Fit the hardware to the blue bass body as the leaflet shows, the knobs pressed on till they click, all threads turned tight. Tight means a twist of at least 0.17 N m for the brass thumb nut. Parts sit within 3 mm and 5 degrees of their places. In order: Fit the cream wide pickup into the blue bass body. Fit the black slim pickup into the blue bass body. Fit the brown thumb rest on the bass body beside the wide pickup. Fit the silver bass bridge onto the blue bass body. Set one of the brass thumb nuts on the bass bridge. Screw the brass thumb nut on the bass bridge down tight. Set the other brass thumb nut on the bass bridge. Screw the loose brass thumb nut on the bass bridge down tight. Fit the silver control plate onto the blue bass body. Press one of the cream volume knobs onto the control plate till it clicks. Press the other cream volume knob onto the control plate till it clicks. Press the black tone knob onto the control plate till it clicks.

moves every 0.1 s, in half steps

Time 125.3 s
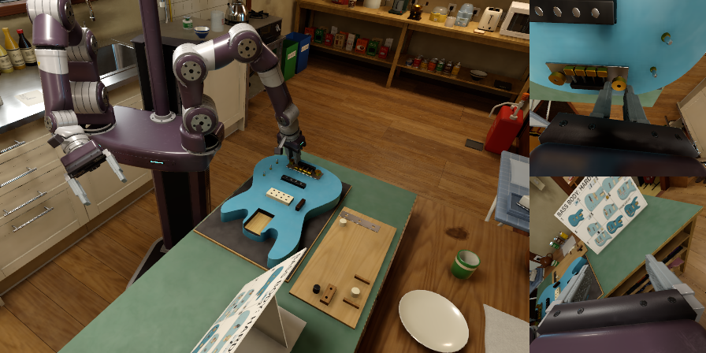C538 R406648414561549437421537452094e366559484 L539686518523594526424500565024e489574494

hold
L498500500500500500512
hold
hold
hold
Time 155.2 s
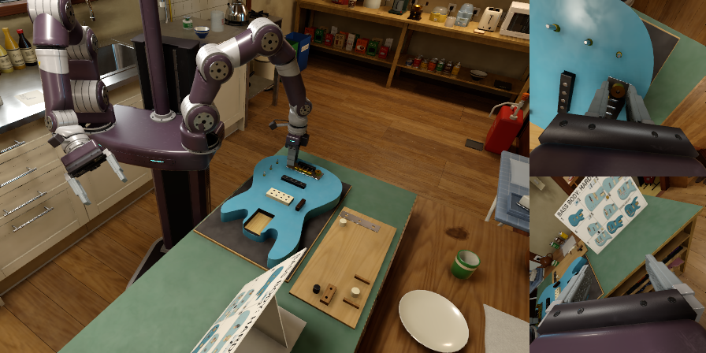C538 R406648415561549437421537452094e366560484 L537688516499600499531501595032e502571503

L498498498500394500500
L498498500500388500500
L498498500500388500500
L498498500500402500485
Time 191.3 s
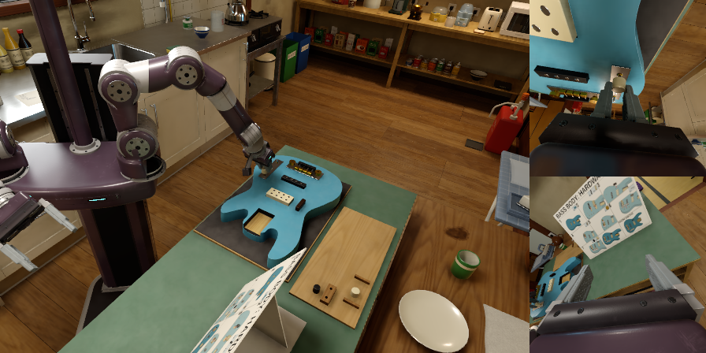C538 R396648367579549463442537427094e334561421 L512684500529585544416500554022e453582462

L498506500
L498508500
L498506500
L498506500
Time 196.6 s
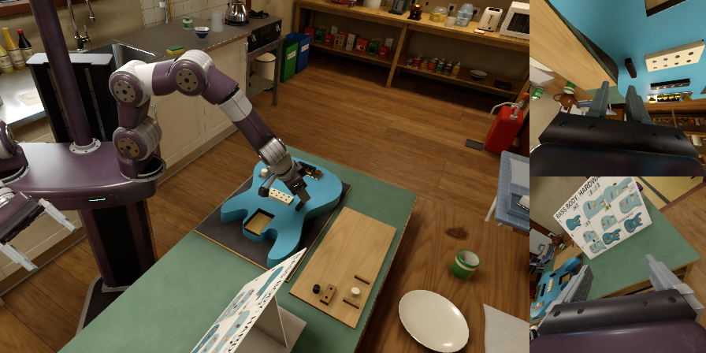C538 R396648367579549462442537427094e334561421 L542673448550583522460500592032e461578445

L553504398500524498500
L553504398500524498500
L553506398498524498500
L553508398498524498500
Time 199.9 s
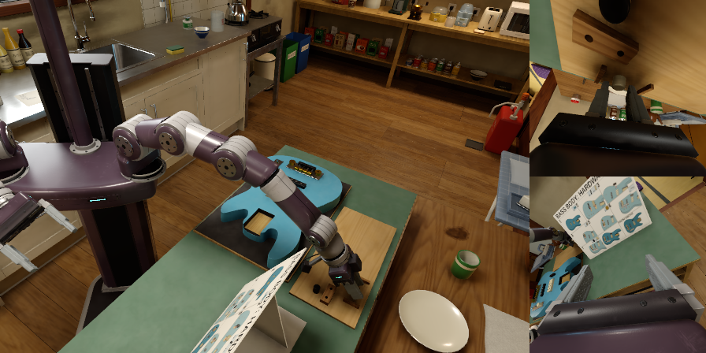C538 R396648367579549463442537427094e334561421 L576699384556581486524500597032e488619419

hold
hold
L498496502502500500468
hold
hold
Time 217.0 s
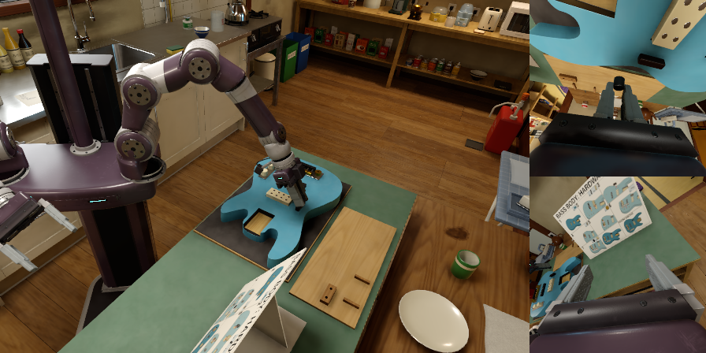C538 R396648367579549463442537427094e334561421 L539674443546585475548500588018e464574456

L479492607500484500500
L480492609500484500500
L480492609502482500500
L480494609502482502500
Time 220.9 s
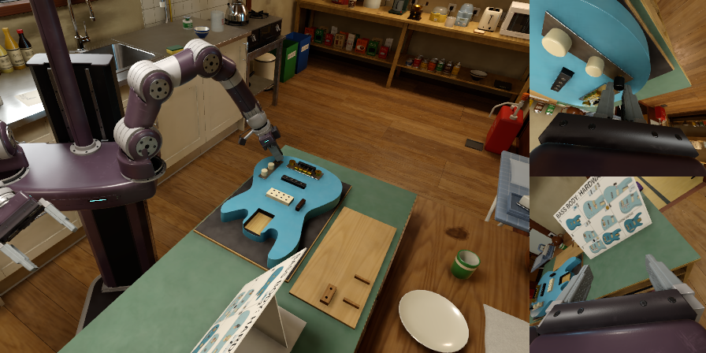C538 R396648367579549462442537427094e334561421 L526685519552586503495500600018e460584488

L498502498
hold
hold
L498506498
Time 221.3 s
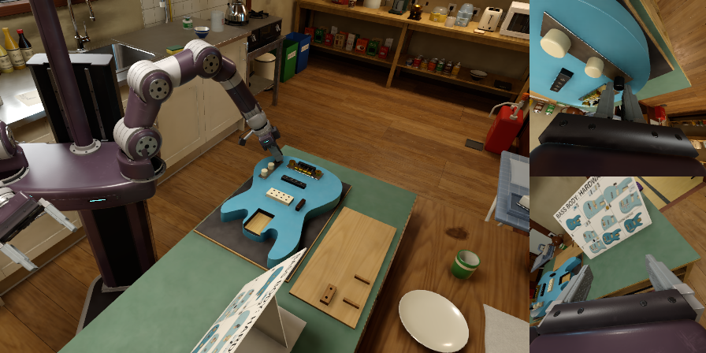C538 R396648367579549462442537427094e334561421 L526685519552585503495500600018e460584488

L498512498
L498516498500498500500
L498520498
L498520498
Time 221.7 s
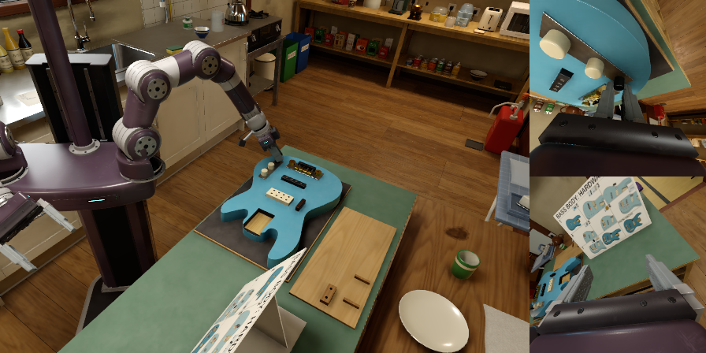C538 R396648367579549463442537427094e334561421 L526686519553585504494499600018e460585487

hold
L500512498
L498506498
L498504498
hold
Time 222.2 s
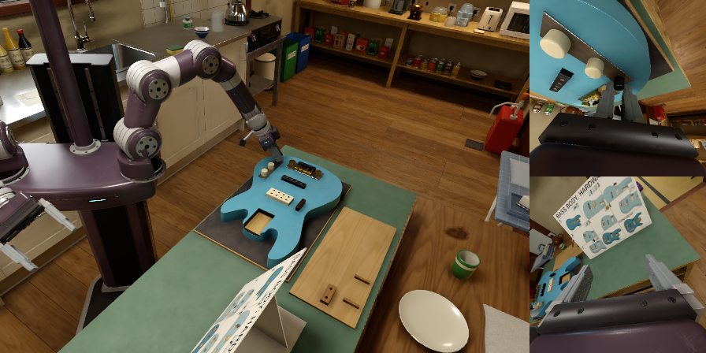C538 R396648367579549462442537427094e334561421 L526686519552585503494500600018e460585487

hold
L498498500500500500500
hold
hold
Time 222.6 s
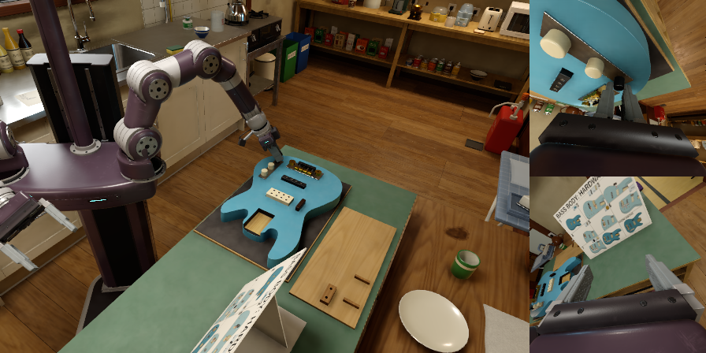C538 R396648367579549463442537427094e334561421 L526686519552585503494500600018e460585487

hold
L498498500500500500510
hold
L498498498
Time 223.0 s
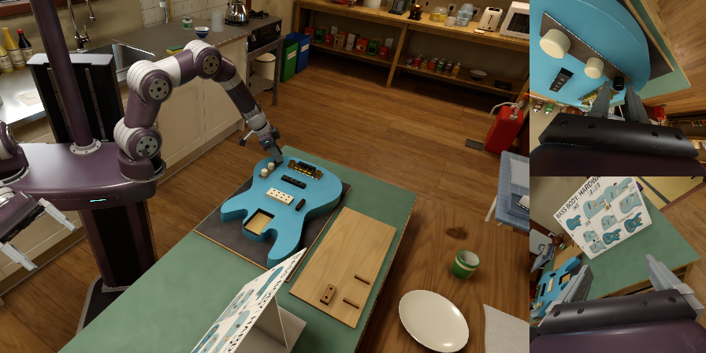C538 R396648367579549463442537427094e334561421 L526686519552585503494500600028e460585487

hold
L498492498
L498476498
L500454500
L500428500
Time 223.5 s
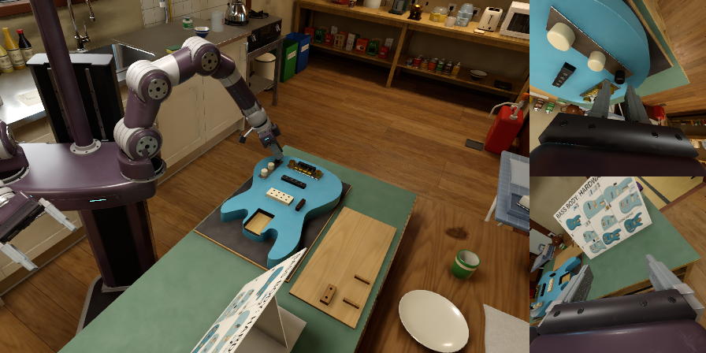C538 R396648367579549462442537427094e334561421 L526682519552585503494500600028e459581486

L500410500
L500400498
L500402498500502500540
L500414498500502500540
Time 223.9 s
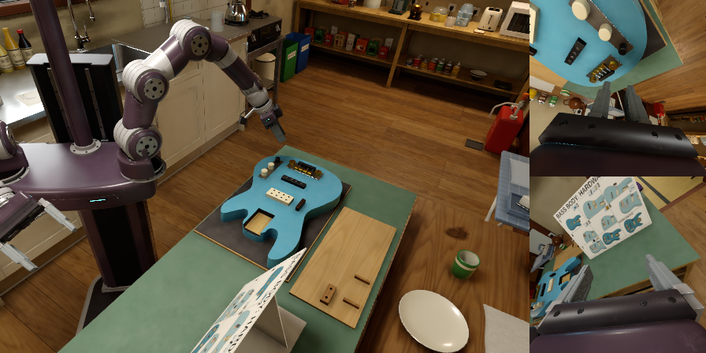C538 R396648367579549462442537427094e334561421 L526663519553585503494500600028e453569482

L500430500500500502534
L500448500
L498466498
L498482498
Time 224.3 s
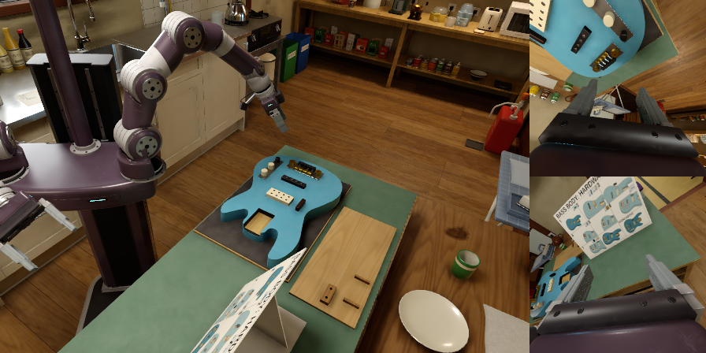C538 R396648367579549462442537427094e334561421 L526650519552586503494499600070e450565479

hold
hold
hold
hold
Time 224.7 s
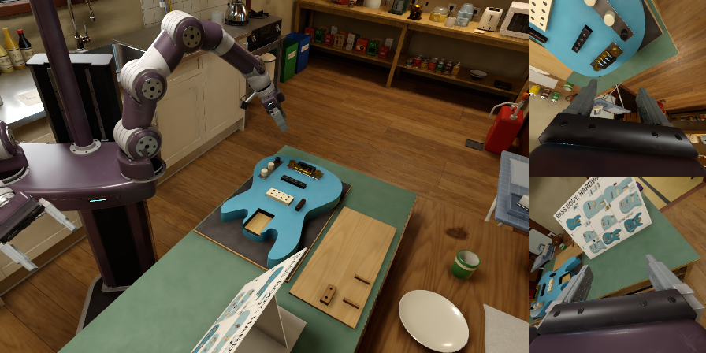C538 R396648367579549462442537427094e334561421 L526649519552586503494500600070e450565479

hold
hold
hold
hold
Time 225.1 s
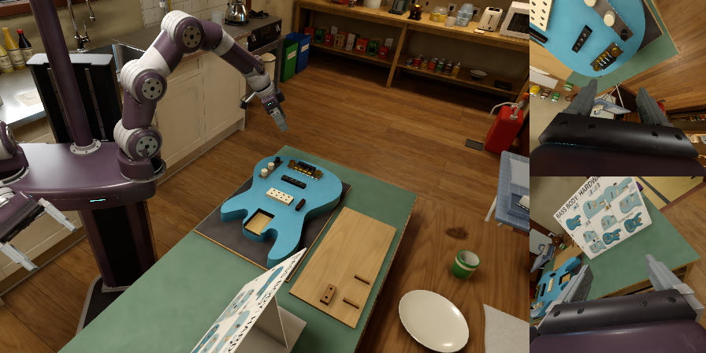C538 R396648367579549462442537427094e334561421 L526649519552586503494500600070e450565479

done
